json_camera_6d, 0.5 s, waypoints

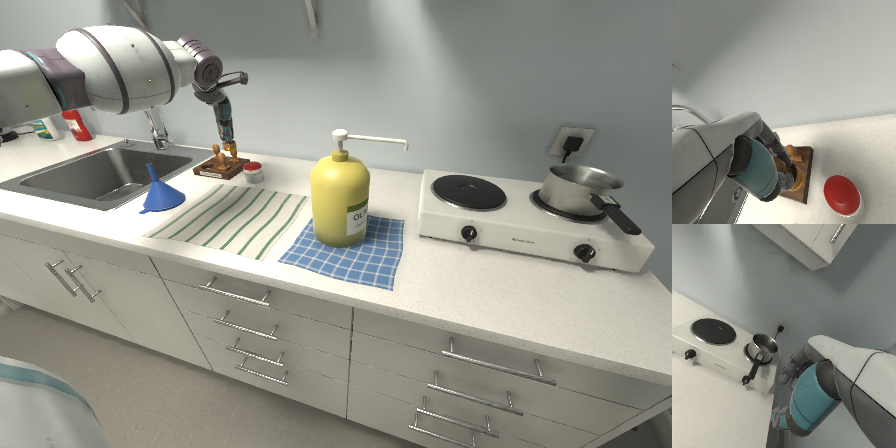R 515 -36 250, 7 71 70, 40 -67 63, 39, tips 21 28 153, 30 88 155, 6 88 154. L -352 -287 859, -3 78 63, 32 60 -73, 6, tips 22 -46 152, 30 -73 154, 5 -71 154. Base. Head 34 36. Camera 1333, 0 -81 -59
{"right": {"position": [0.515, -0.036, 0.250], "rotation": [-0.914, -0.239, 0.328, 0.400, -0.666, 0.629], "gripper": 0.039, "thumb": [0.021, 0.028, 0.153], "index": [0.030, 0.088, 0.155], "middle": [0.006, 0.088, 0.154]}, "left": {"position": [-0.352, -0.287, 0.859], "rotation": [0.948, -0.174, 0.267, 0.317, 0.603, -0.732], "gripper": 0.006, "thumb": [0.022, -0.046, 0.152], "index": [0.030, -0.073, 0.154], "middle": [0.005, -0.071, 0.154]}, "base": [0.000, 0.000, 0.000], "head": [0.587, 0.626]}

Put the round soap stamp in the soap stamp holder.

{"right": {"position": [0.514, -0.036, 0.250], "rotation": [-0.914, -0.241, 0.326, 0.401, -0.663, 0.632], "gripper": 0.040, "thumb": [0.021, 0.028, 0.153], "index": [0.030, 0.088, 0.155], "middle": [0.006, 0.089, 0.154]}, "left": {"position": [-0.455, -0.315, 0.890], "rotation": [0.820, -0.306, 0.483, 0.568, 0.537, -0.623], "gripper": 0.000, "thumb": [0.022, -0.054, 0.149], "index": [0.030, -0.068, 0.152], "middle": [0.006, -0.067, 0.152]}, "base": [0.000, 0.000, 0.000], "head": [0.587, 0.626]}
